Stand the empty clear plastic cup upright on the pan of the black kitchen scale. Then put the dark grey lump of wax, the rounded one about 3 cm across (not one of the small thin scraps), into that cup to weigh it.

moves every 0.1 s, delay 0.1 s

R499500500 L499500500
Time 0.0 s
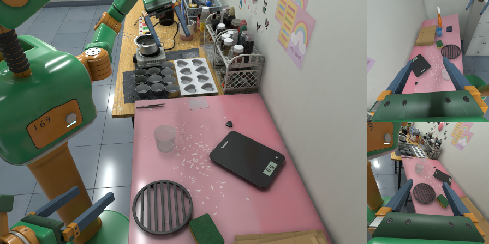C543 R456622329542536583590473467080e386617298 L494596441537554425407518467080e438600475

R499498500 L499497500
R499491500e500492500 L498491500e500492500
R498483500e500484500 L498483500e500484500
R498477500e500478500 L498477500e500478500
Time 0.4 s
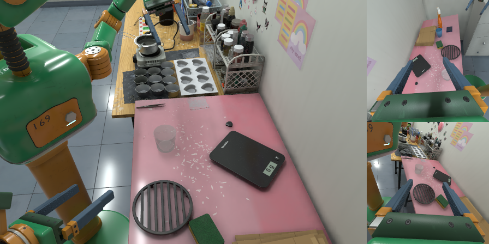C543 R456619329542536583590473467080e387616298 L494593441537554425407518467080e438598475

R498474500e500476500 L499474500e501475500
R499475500e501476500 L499474500e501475500
R499477500e500477500 L499476500e500477500
R499479500e500478500 L499478499e499479500
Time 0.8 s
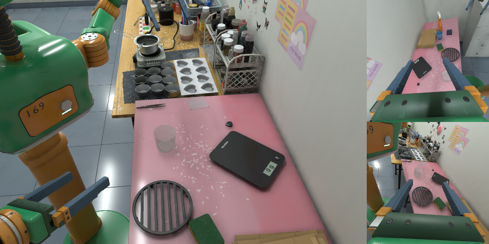C543 R456608329542536583590473467080e387606298 L494582441537554425407518467080e439588475

R499478500e500478500 L498478499e499479500
R499480499e499479500 L498480500e499480500
R498485499e498482500 L498485500e498484500
Re498490501 L499492500e498491500
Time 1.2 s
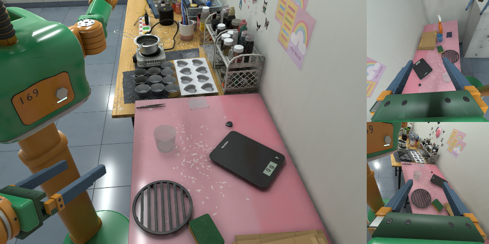C543 R456600329542536583590473467080e387596298 L494574441537554425407518467080e438579475

hold
R499500500
hold
hold
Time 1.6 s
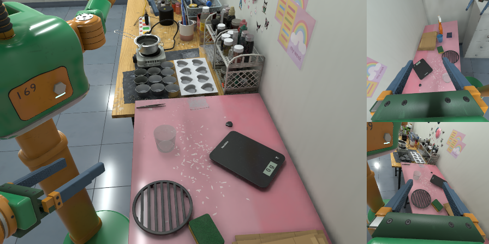C543 R455599329542536583590473467080e386594298 L494573441537554425407518467080e438576475

L498500500
L499502499501501500500
L503509496504504500500
L507519491509509500500
L510529485514514501500
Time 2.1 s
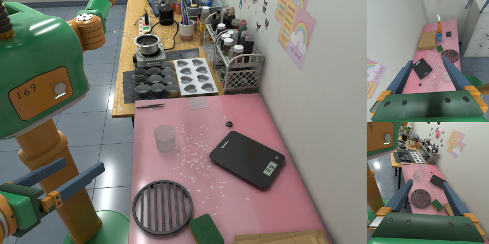C543 R455599329542536583590473467080e386594298 L495574441535556425406519470080e439576475

L511540480519520501500
L510550477522527500500
L507558476525535499500
L500563476527542499500
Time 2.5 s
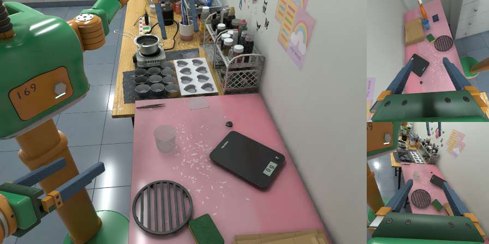C543 R456599329542536583590473467080e386594298 L500591433513575435402521504080e450575474

L493567478528549498500e546504483
L487568481527557498500e548508477
L483564485524563498500e546508471
L480560490521568500500
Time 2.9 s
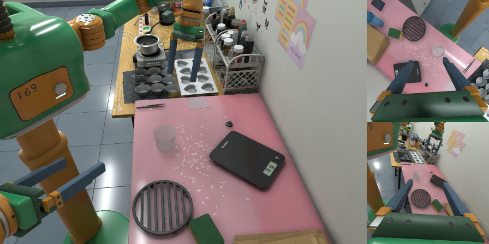C543 R456599329542537583590473467080e386594298 L498620423480594473433507574080e469576467

L479554493518572502500
L479548494515574504500e534515458
L480542494512574507500e528515455
L482535493509572509500e521515456
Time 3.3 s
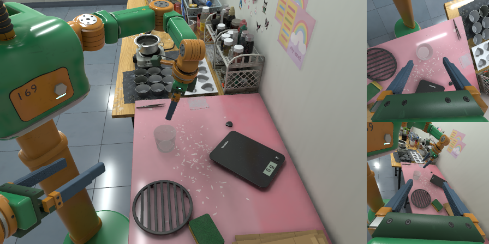C543 R456599329542537583590473467080e386594298 L490644419477593527531480593080e486582450

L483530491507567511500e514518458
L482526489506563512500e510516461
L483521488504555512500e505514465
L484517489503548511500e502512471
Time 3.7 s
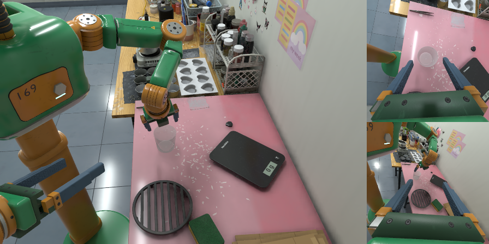C543 R455599329542536583590473467080e386594298 L484657416505586551597483518080e493589432

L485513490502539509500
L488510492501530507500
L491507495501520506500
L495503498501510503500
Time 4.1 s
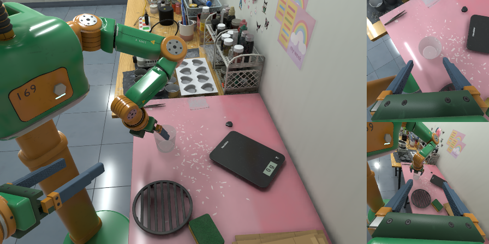C543 R455599329542536583590473467080e386594298 L478664411524585546591497458080e493595421

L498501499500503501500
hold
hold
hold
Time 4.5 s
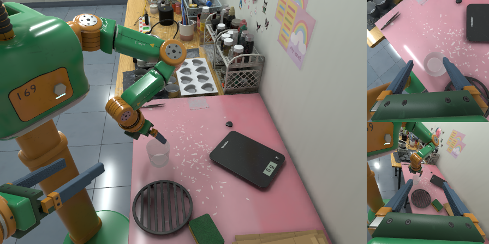C543 R455599329542536583590473467080e386594298 L477664410526586545587500450080e492595419

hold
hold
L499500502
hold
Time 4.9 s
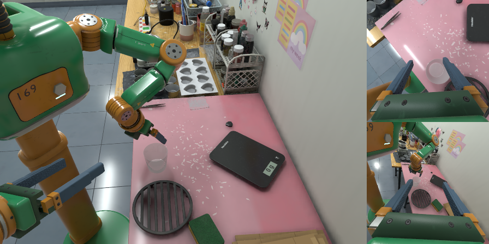C543 R455599329542536583590473467080e386594298 L477664410525586545587500450080e492595419

hold
L497501490
L495503476
L493505464e494500461
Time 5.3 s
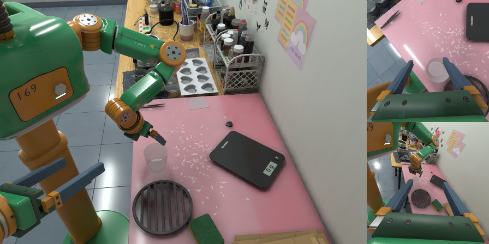C543 R455599329542536583590473467080e386594298 L476665407525586545587500450080e492596418

L492507458e491499457
L495514467
L499522481
L504526498
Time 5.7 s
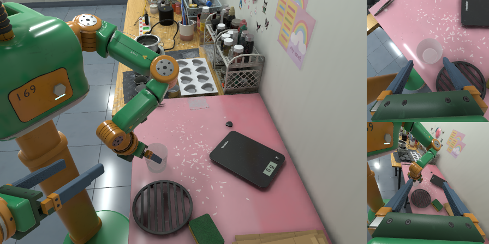C543 R455599328542536583590473467080e386594298 L474670392526585546587500450080e488597402

L506526509
L507525514
L507525513
L506521512
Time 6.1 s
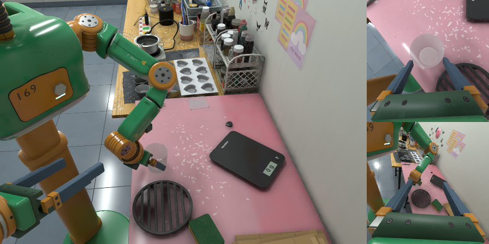C543 R455599329542536583590473467080e386594298 L476681395526586545587500450080e487602403

L505517510
L502509505
L500503502
hold
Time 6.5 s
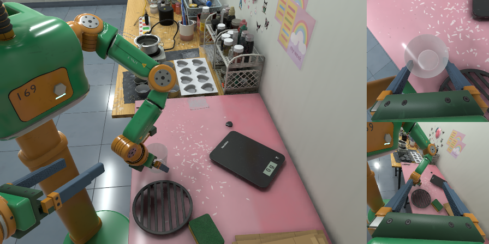C543 R455599329542536583590473467080e386594298 L478687398526586545587500450080e486605406

L500500501499500500497
hold
L500500501500500500497
hold
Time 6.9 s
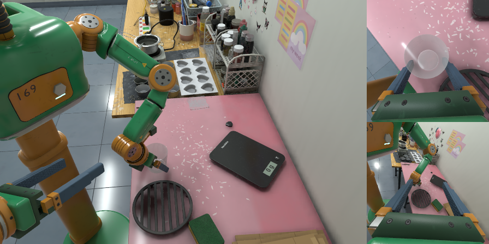C543 R455599329542536583590473467080e386594298 L478687399526586544587500450074e486605406

L499500501500500500497
hold
L499500501500500500497
hold
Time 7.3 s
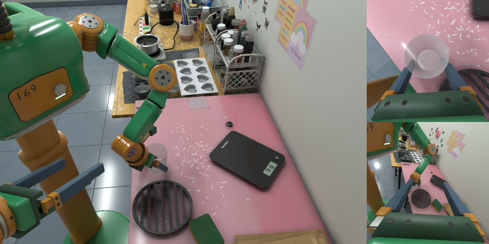C543 R455599329542536583590473467080e386594298 L478687399526586544587500450068e486605406

L500500501500500500497
hold
hold
hold
L502488501500504500500
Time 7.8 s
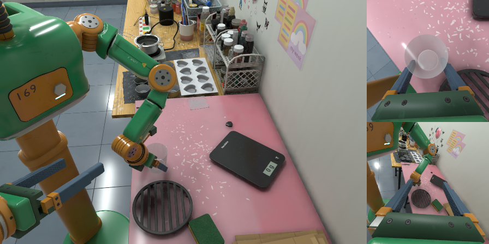C543 R455599329542536583590473467080e386594298 L478687399526586544587500450067e486605406

L506476501500508500500
L516469503500513500500
L527468505500517500500
L539478507500518499500
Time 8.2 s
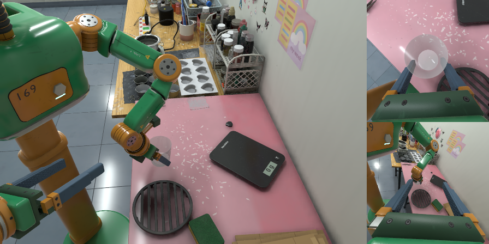C543 R455599329542536583590473467080e386594298 L483676399531586540579500438067e490600409

L549491509500518499500
L554497510500518499500
L555499509500518499500
L554499509500518499500e499493529
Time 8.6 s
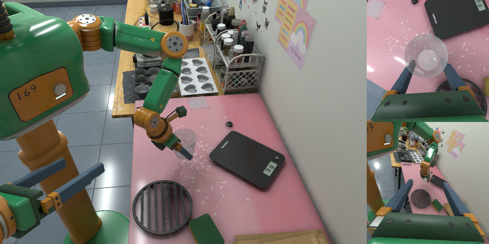C543 R455599329542536583590473467080e386594298 L504672402540586530560500420067e494590421

L555499509499519498500e497496528
L555500509499518498500e496498524
L555501508499518498500
L553503508500518498500
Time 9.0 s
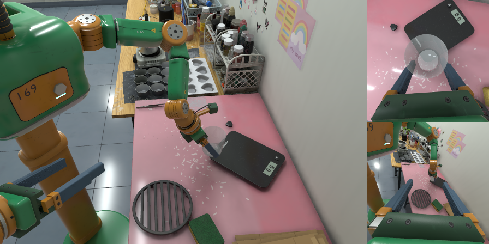C543 R455599329542536583590473467080e386594298 L527673406546587519537500407067e493588432

L548505507500517498500
L537506506499513498500
L525505504499509498500
L512502502
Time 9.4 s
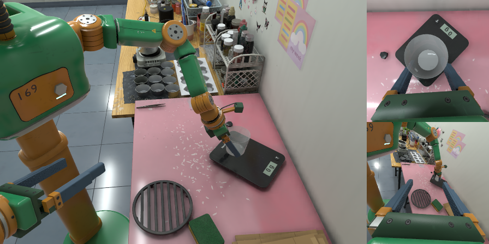C543 R456599329542536583590473467080e386594298 L546676409550586509517500402067e493589434

hold
hold
hold
hold
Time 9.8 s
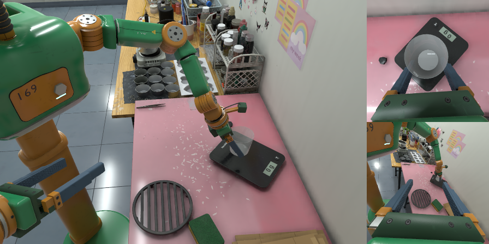C543 R455599329542536583590473467080e386594298 L548676409551586507515500401067e493589433

hold
hold
L498499499
hold
L499499500
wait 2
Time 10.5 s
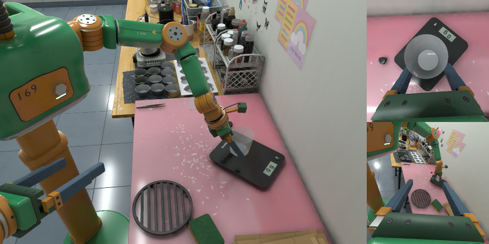C543 R456599329542536583590473467080e386594298 L548676409551586507515500401067e493589433

L501507502
L503514503
L503516502
L501512501
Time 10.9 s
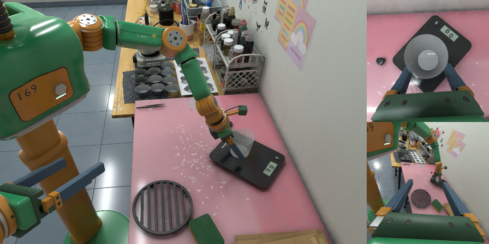C543 R456599329542536583590473467080e386594298 L549680410551586507515500401067e492591431

L499506501
L498502501500500500513
hold
hold
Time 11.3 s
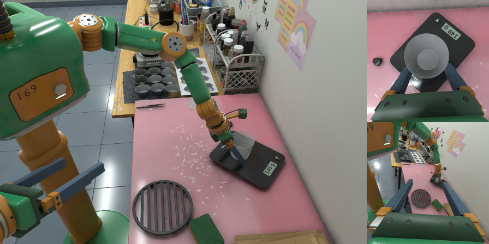C543 R455599329542536583590473467080e386594298 L549683410551586507515500401079e492594429

hold
hold
hold
L493489499
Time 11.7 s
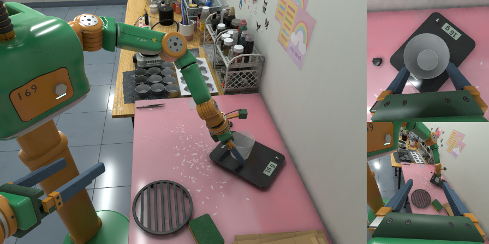C543 R456599329542536583590473467080e386594298 L549683410551586507515500401080e492594429

L486478499
L479465499
L476457502
L481455515501498500500
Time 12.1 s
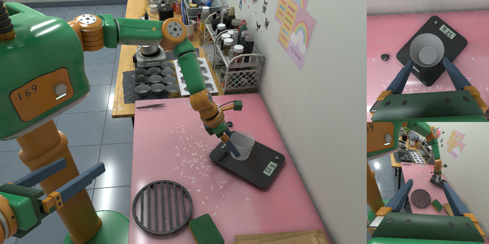C543 R456599329541536583590473467080e386594298 L543672409551586507515499401080e492588436

L489458529501495499500
L496464538501493499500
L501470544501492499495
L503483549501491499500
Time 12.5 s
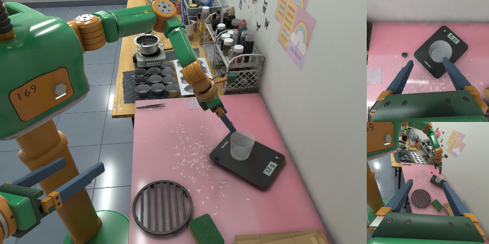C543 R455599329542536583590473467080e386594298 L539655422551585511522500402079e485581452

L503498550501490498494
L502520541501490498500
L501539531501490498491
L500547523501491499500
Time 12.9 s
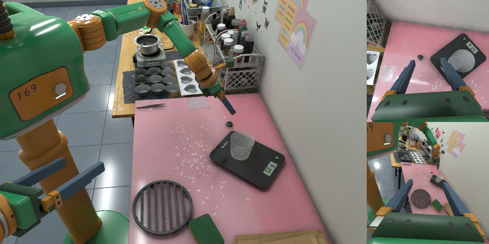C543 R455599329542536583590473467080e386594298 L541658441551584518535499406060e478582460

L499545518501493499484
L498536514501495499500
L497524510500496500500e507512488
L497511505e502507495
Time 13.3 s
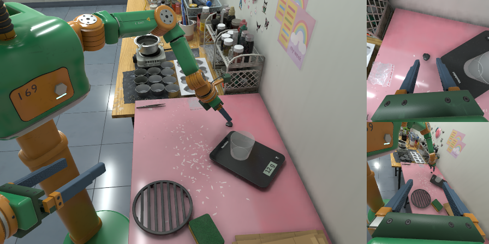C543 R456599329542536583590473467080e386594298 L541675448550583524543500410044e484585453

L498503502500499500500e501504498
hold
hold
hold
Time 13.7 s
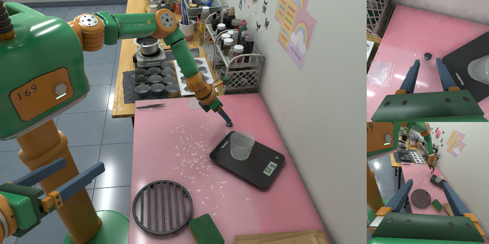C543 R456599329542536583590473467080e386594298 L541677449550583525545500411044e484588452

hold
L503508502
L508517505
L510522507
R499500500 L511521507500500500497
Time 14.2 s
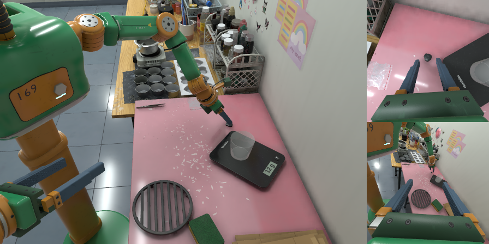C543 R455599329542536583590473467080e386594298 L543681449550583525545500411044e486590449

L509516506
L506511504
L502506502
hold
